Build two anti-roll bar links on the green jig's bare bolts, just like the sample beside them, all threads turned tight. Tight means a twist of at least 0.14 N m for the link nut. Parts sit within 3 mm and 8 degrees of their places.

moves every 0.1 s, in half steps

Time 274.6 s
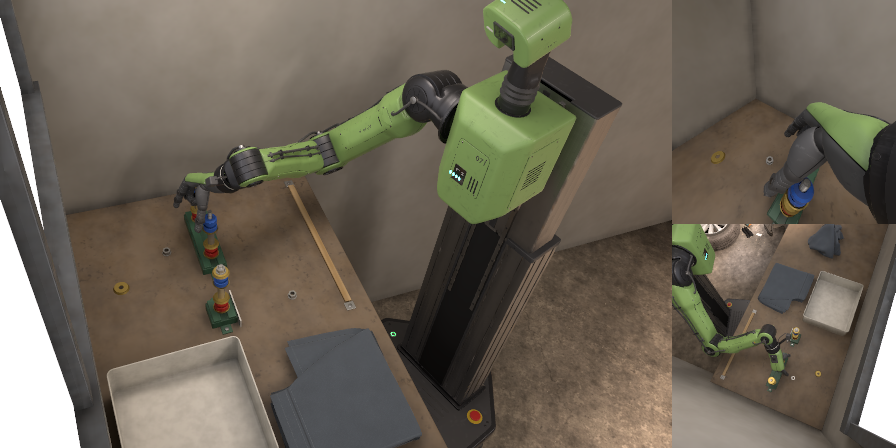C547 R448791518471591471436504577051t515502626i515592627m506544573r490540565e526775564

R424560511516486484500
R426562517517484486500t500492498i500508498
R435558517514484489500
R448548515510486490500
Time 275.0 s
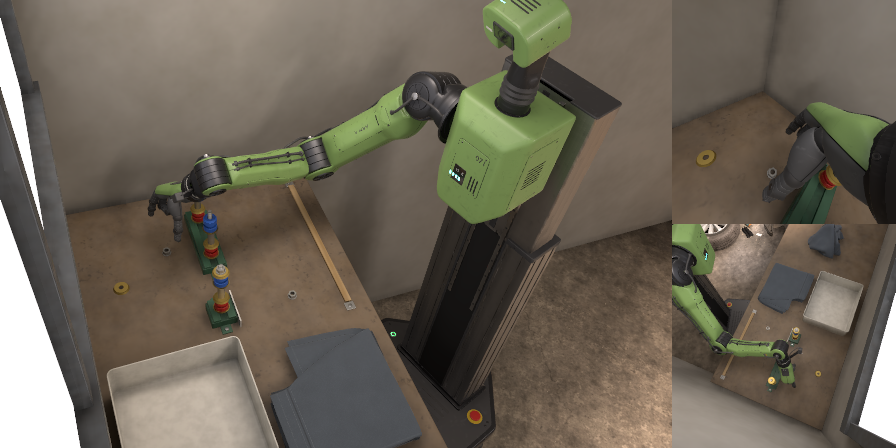C547 R434804521484596478428504570062t515494624i515600625m506544574r490540566e521773556

R470528510506490494500
R489510506
hold
hold
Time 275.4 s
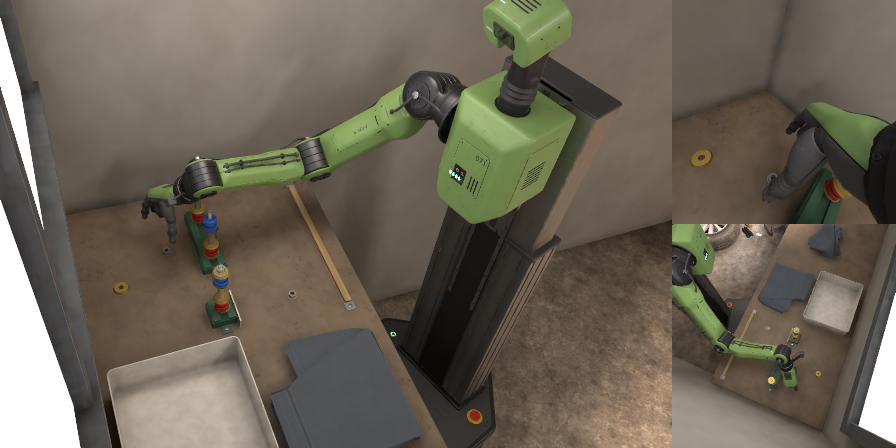C547 R431806521486597480426504568062t515494624i515599625m506544574r490540566e519771553

hold
R500500500500500500500
B500500505
B500500519
B500500538
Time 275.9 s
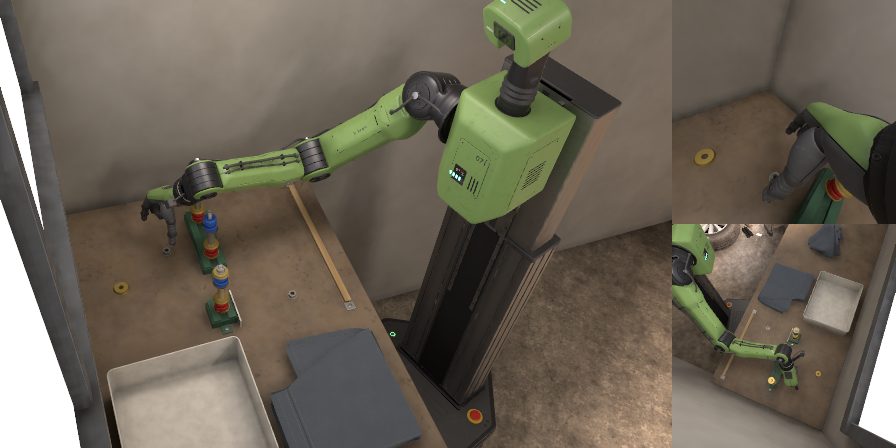C547 R431806518486597479425504566062t515494624i515599625m506544574r490540566e519772552

R501498496 B500500550
B500500550
B500500539
R500500503 B500500519
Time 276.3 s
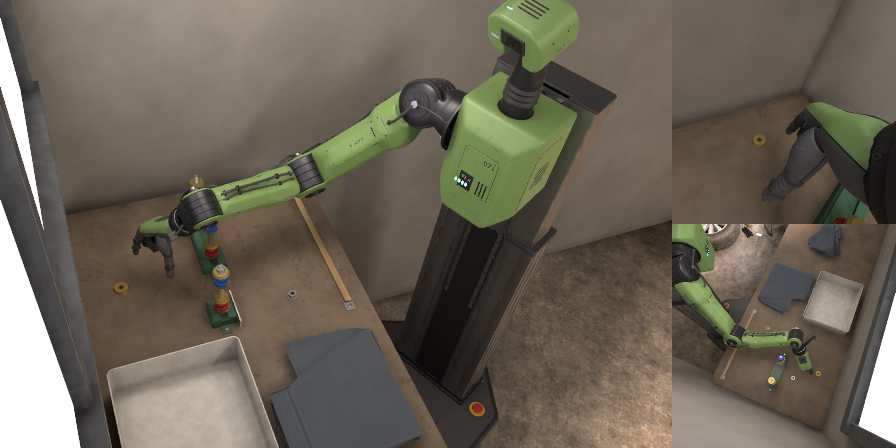C547 R433806493489597478417504556062t515494624i515599625m506544574r490540566e515772538

hold
hold
R500500500
hold
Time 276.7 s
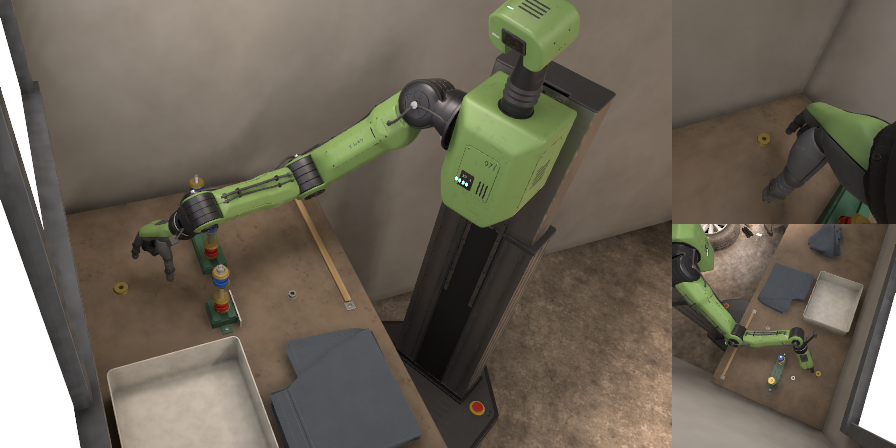C547 R433806492489597478417504555062t515494624i515599625m506544574r490540566e515772538

hold
R493510496503498494500
R484520490506498486500
R476530484509496480500
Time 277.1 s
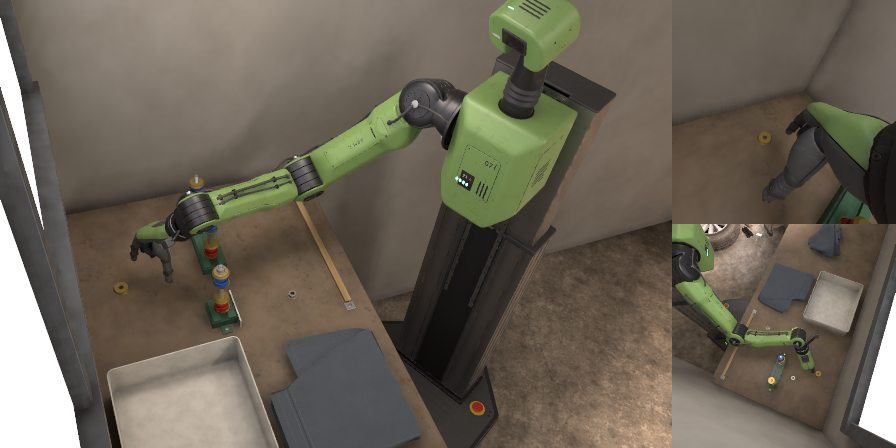C547 R432808492494598480417506555062t515494624i515599625m506544574r490540566e514770534

R473534482509492477500
R475534483509490477500
R479532484506488480500
R484528487504490484500
